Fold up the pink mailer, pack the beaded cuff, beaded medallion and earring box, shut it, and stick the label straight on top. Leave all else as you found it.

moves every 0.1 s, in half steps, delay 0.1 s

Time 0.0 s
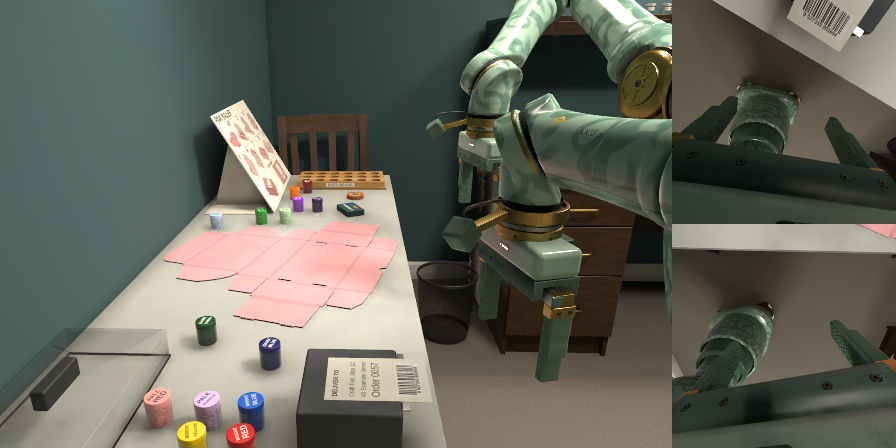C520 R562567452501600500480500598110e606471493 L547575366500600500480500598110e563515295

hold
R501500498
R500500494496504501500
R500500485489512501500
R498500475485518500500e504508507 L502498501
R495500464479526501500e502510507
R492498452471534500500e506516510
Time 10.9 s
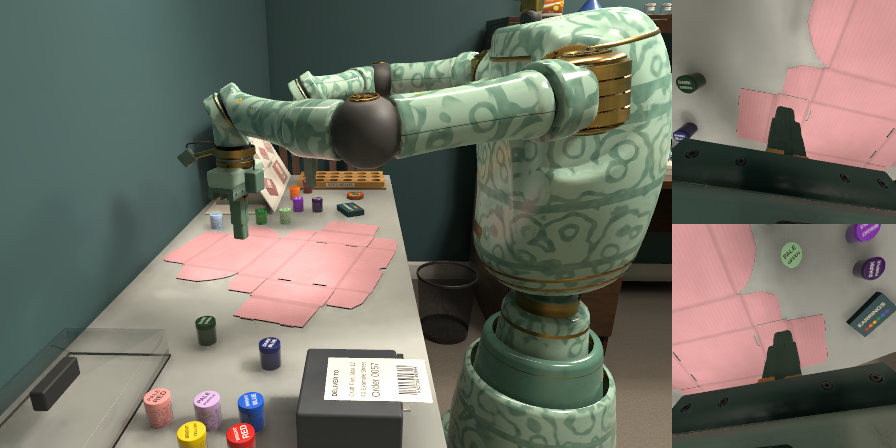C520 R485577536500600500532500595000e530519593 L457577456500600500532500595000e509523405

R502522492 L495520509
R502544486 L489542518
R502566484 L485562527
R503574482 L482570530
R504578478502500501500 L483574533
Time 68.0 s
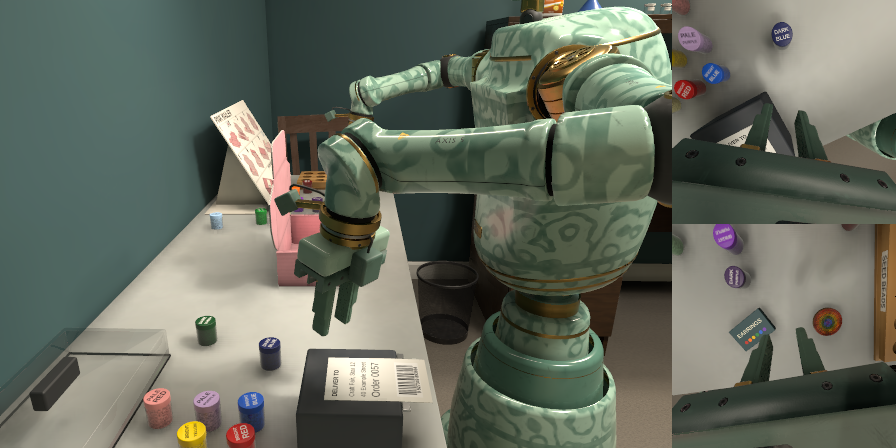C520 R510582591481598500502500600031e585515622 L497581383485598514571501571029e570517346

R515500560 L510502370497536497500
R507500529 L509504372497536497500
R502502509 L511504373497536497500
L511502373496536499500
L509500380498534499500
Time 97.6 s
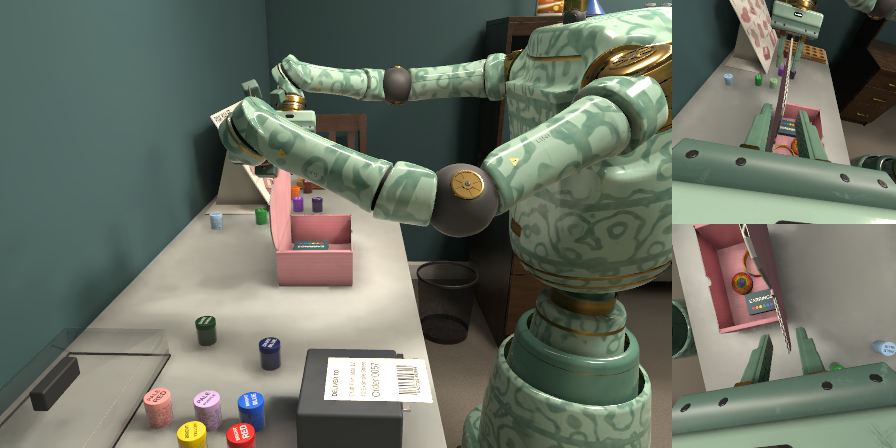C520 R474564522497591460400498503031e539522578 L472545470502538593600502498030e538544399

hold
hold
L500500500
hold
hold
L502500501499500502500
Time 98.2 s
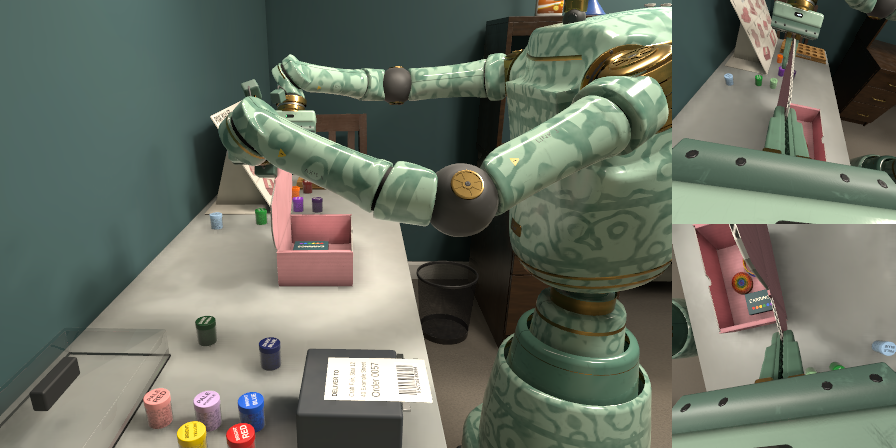C520 R474564522498591460400499503002e539522578 L472545470502537593600502498002e538544399

L504500499501500511500
L508502500500500523500
L513504499501502542500
L516504500501502558500
L518508501503502565500
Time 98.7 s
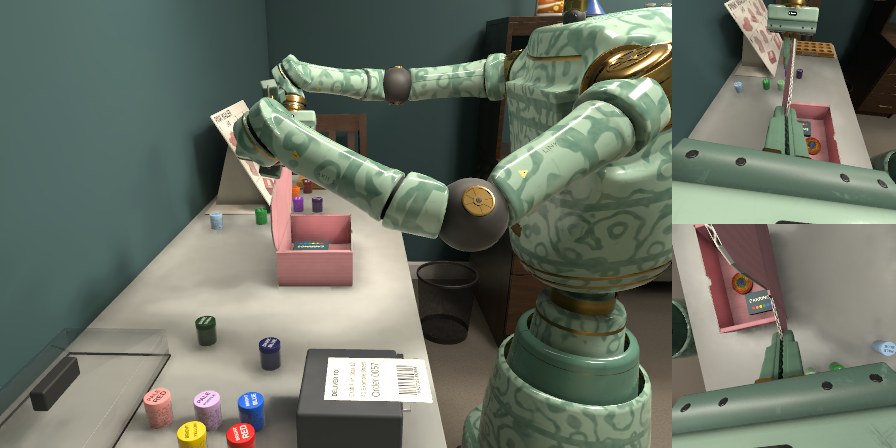C520 R474564522497591460400498503002e539522579 L474546470493537593597524498002e541549397

L518510501503502567500
L518512501502502569500
L516514500502502569500
L514514502503502567500
L512516503503502567500
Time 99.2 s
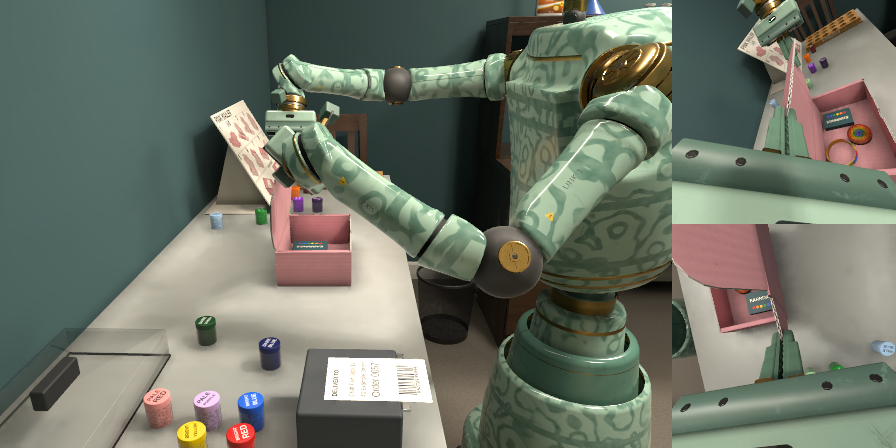C520 R474564522497591460400498503002e539522579 L478548469473524593565576499002e553564396

L512516503501502566500
L510518503501502566500
L508518502503502567500
L505518503500502568500
L501518502501502566500
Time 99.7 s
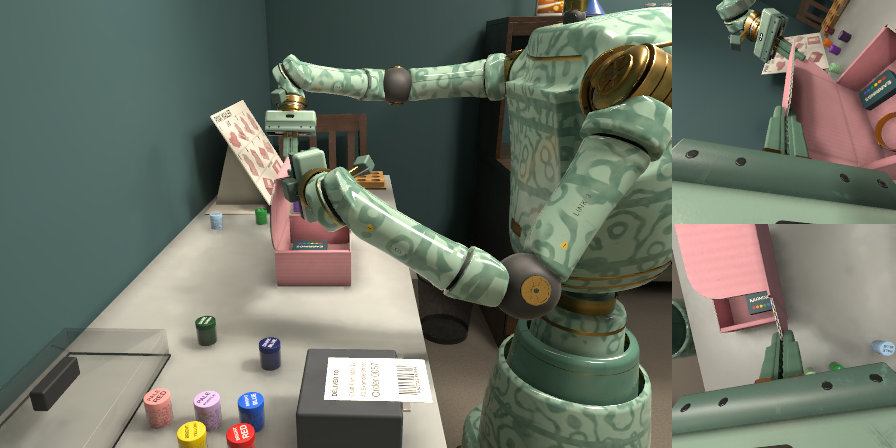C520 R474564522497592460400498503002e539522579 L480553469464503593509600500002e565578405

L501518502501502565500
L501514502501502550500
L501508502499500533500
L501502502498500508500
L501496502498502485500
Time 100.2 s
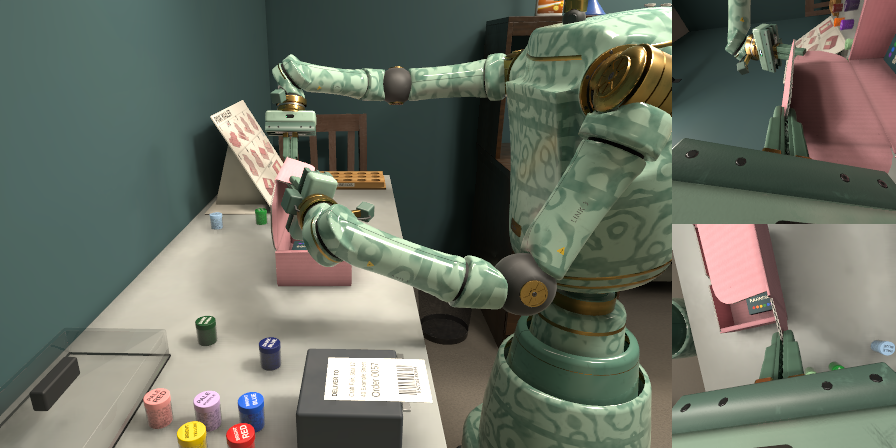C520 R474564522497592460400498503002e539522579 L480556469466487593467594501002e568582415

L501490502497502464500
L504486501497502449500
L504484501499500444500
L502484501497500441500
L499484502497502441500e471468461
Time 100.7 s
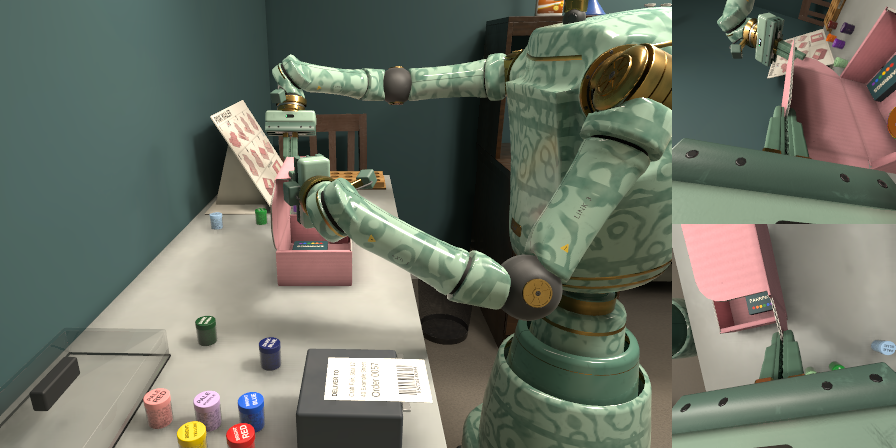C520 R474564522497591460400498503002e539522579 L480553469464502593507600500002e566579407

L498486501498502446500
L498488501499500456500
L500492500498500470500
L500496500498502485500
hold
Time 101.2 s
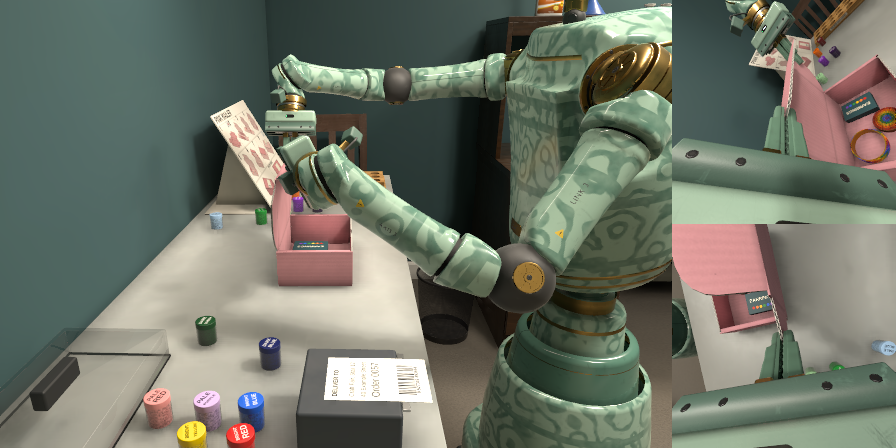C520 R474564522497591460400498503002e539522579 L479550469468517593545589499002e560572399

hold
hold
L502500501500500500528
hold
L502498501
hold
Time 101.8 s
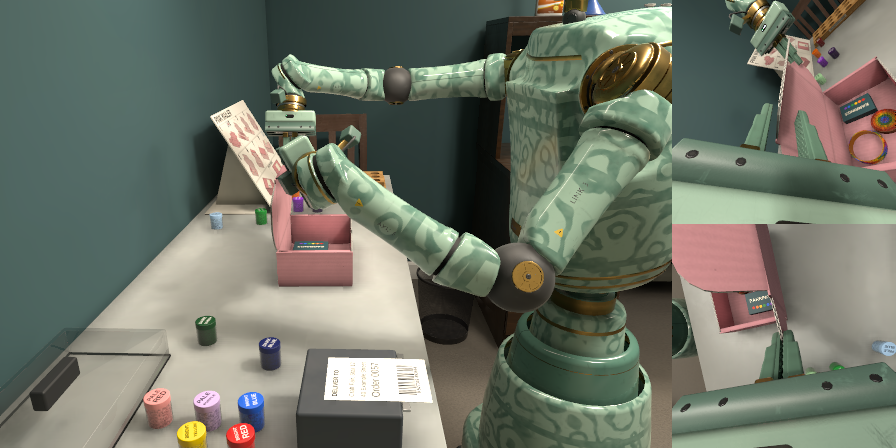C520 R474564522498591460400499503002e539522578 L479550469469517593546589499030e559571398

L503496495
L507494483
L510492470497500495500
L510490455495498488500
L504494453487492478500
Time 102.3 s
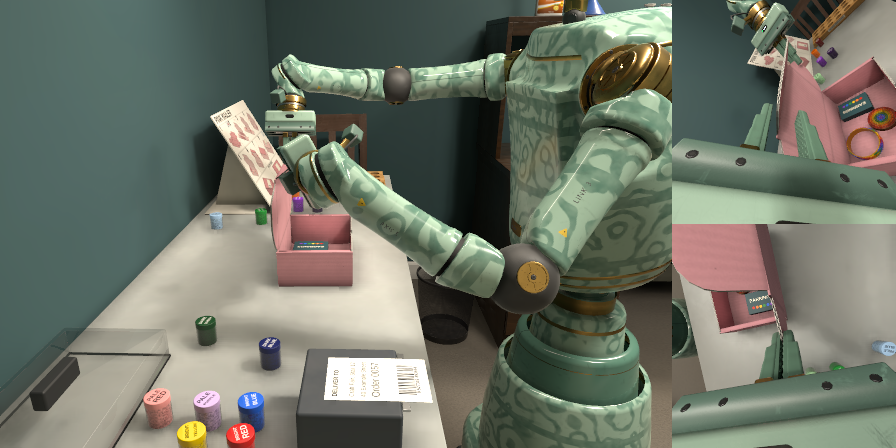C520 R474564522498591460400499503002e539522578 L480549466469518593547588498030e560570395

L491500463475486462500
L481506470464480449500
L476506473459476444500
L478506473457474443500
L481506472455474442500
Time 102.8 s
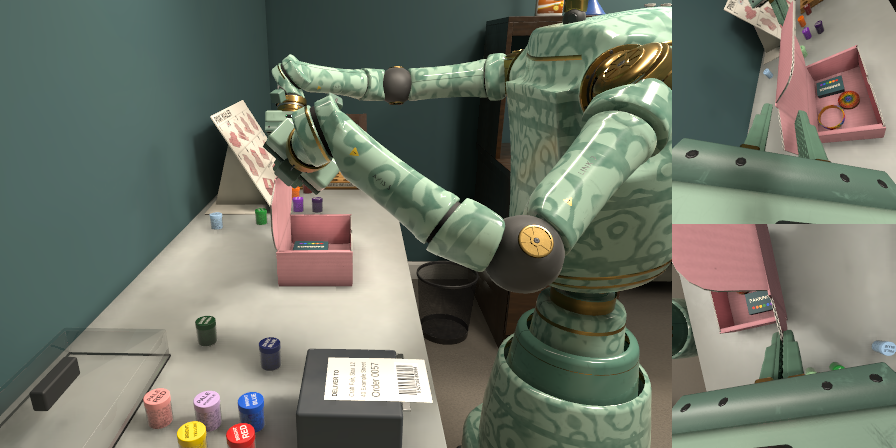C520 R474564522498591460400499503002e539522578 L477550457470551580576564489030e552554384

L481506472455476442500
L482504474455476442500
L487508480462478450500
L490518489471482463500
L495534503481488476500
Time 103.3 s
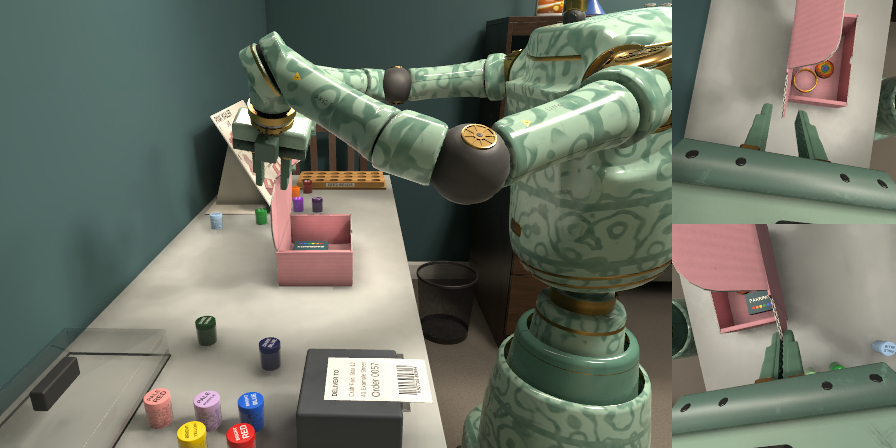C520 R474564522498591460400499503002e539522578 L472552450492587548599513493030e537529391

L499546518
L501548521
L502536517
L502520509
hold
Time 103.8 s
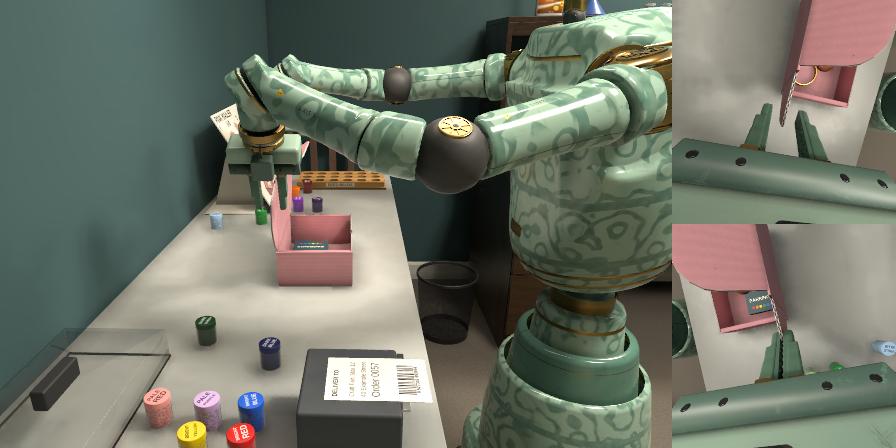C520 R474564522498591460400499503002e539522578 L471562453500591541600502498030e534530398

L501500502
hold
hold
R502500501500500500504 L501498498500500500494
hold
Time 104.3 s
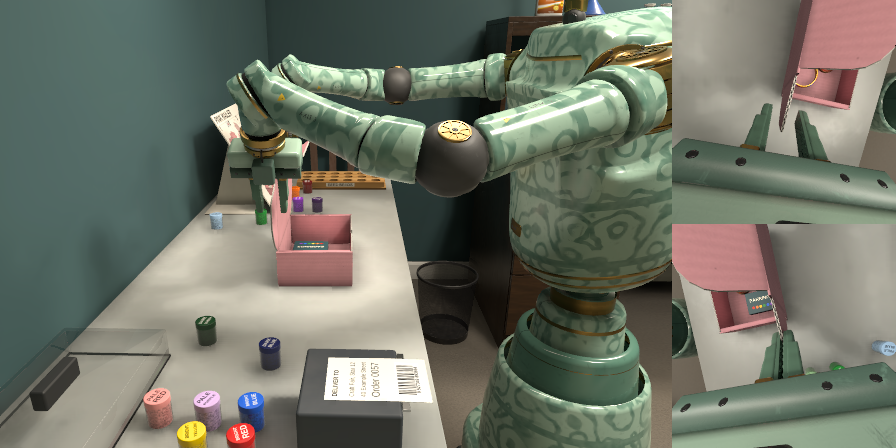C520 R474564522498591460400499503002e539522578 L471564454499591541600502498030e534531398

L502498501500500500494
hold
L502500501500500500494
hold
L500498500500500500496
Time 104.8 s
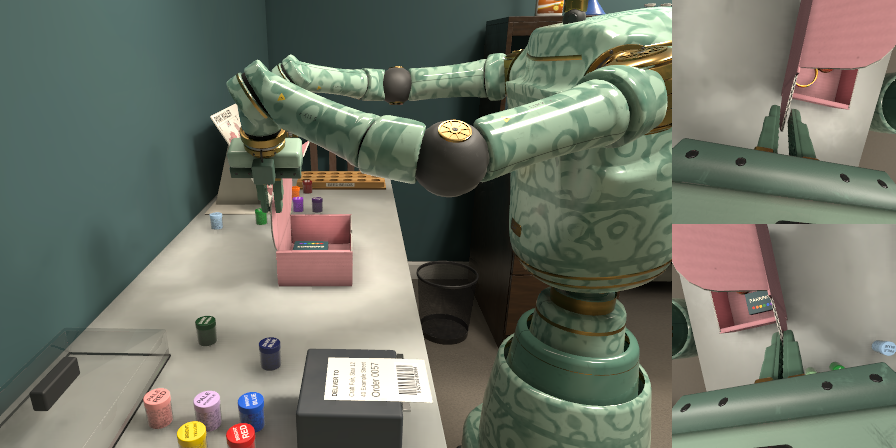C520 R474564522497591460400499503002e539522579 L472564454499591541600502498012e534531398

hold
L502498501500500500497
hold
hold
hold
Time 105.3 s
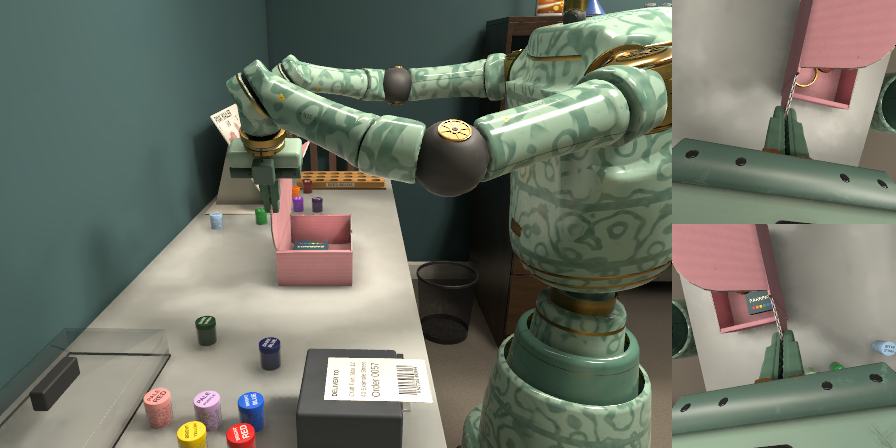C520 R474564522497591460400498503002e539522579 L472564454499591541600502498002e534531399

L500498500500500500497
hold
R502498499500504500500 L502498501500496500500
R504498499500514500500 L506500502500486500504
R511498497500528500500 L512500501500472500500
R516500496500542500500 L516498502500458500500
R518500494501550498500 L519498505500450500500
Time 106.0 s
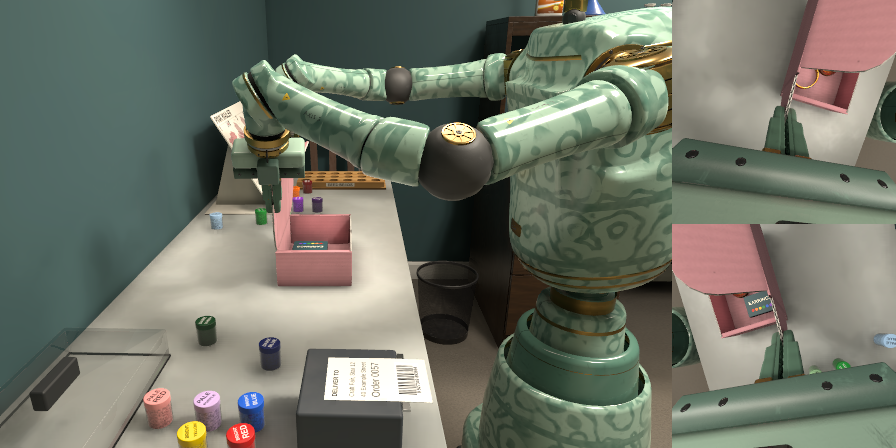C520 R475564522493591460401498514002e541522582 L472564454495591541600502508002e535532396

R519500493499554498500 L521500508501446498500
R517500490499556498500 L518500509501444498500
R518500488501556496500 L518500511501444498500
R516500488501556496500 L515498512501444498500
R514500485501554498500 L515498514501446498500e498496501
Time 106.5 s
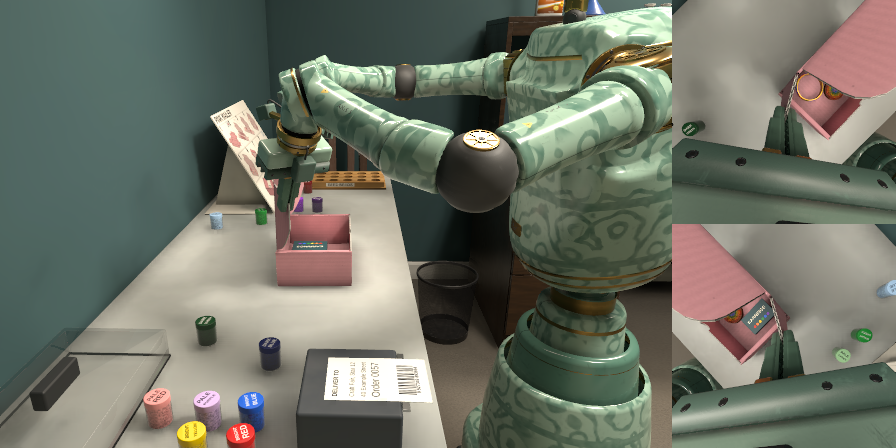C520 R479564520475591467420499560002e545520589 L477564456477591534583501555002e539532388

R512500485501554498500 L512498516501446498500
R512500485501554498500 L512500516500444500500
R511500482501556498500 L510500517500444500500
R509500482501556498500 L510498517500446500500
R505500481499556498500 L507498519500446500500
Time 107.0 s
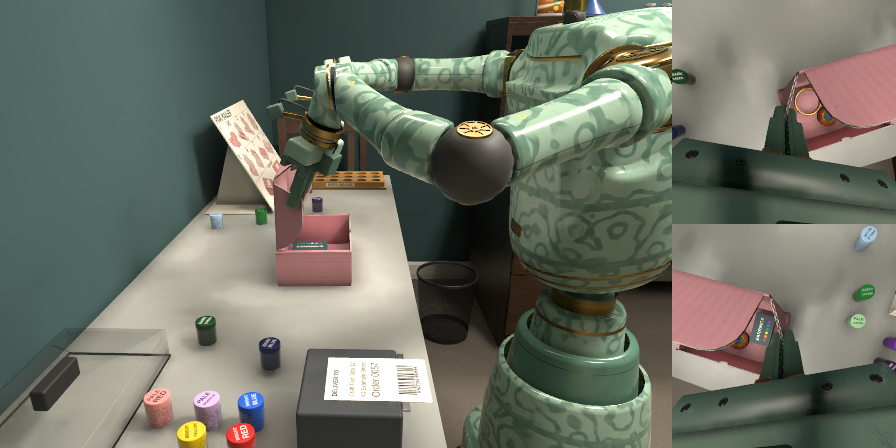C520 R483564516462591484460499592002e543515586 L480564460463591518545500589002e538530390

R503500480499554498500 L506498518500444500500
R507502483498548506500 L508502517502450507500
R516508488500538516500 L515506512504462518500
R525516492500524529500 L525514507502478532500
R533526499503510542500 L533524501501492544500
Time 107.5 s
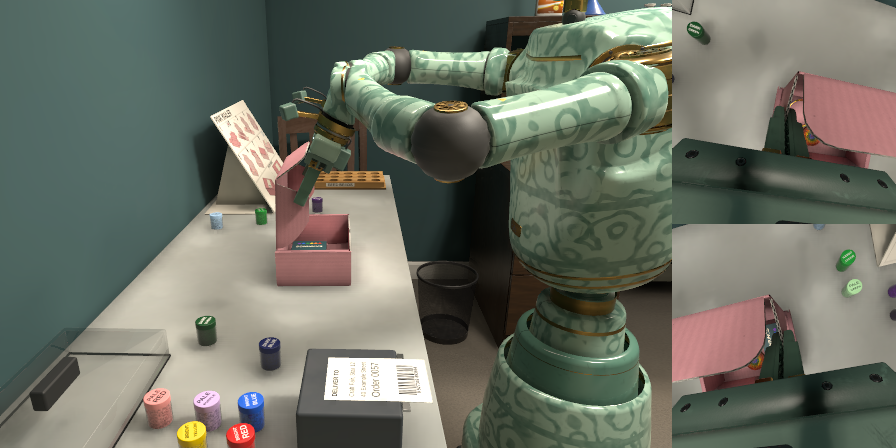C520 R484564511454589502504500600002e538510577 L483564464454589500501500600002e534526397

R536534504503502551500 L538532498501500552500
R536540504504500555500 L538536498502500554500
R532542502504500555500e499560489 L534540497502500554500
R528546503504500553500e500578484 L530542498501502552500
R522540502504500547500e509592488 L525536498500502546500
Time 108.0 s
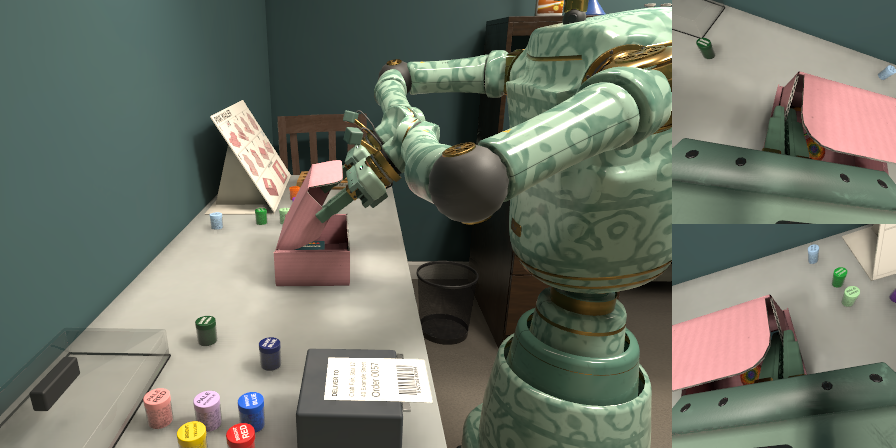C520 R494573511419558504506503600002e539520578 L492572464419558500498498600002e539539392

R516532502503500534500e518590494 L519526499501500533500
R510520503503502521500e517562498 L510514501501500521500
Re509530498 L506506500
hold
L502500501502500501500
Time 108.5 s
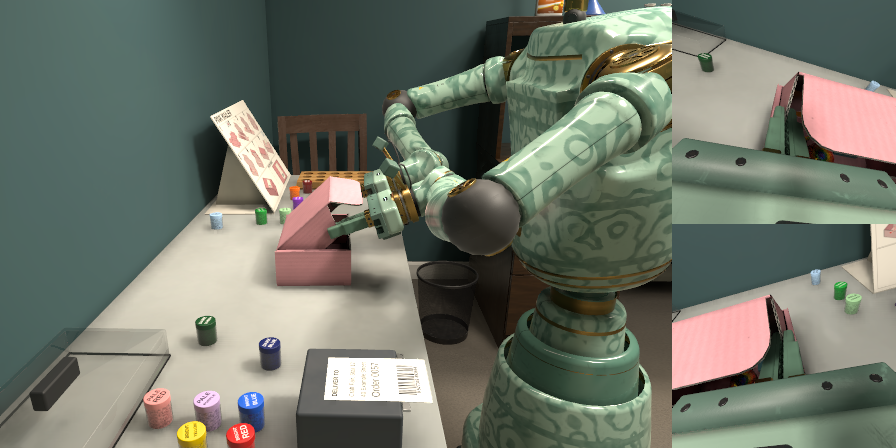C520 R498579510406534503504504600002e542536577 L495579464406534500500498600002e543548393

hold
hold
R499502504502502499490 L502498501500500500540
L502498501500500500540
L502498501502500501540
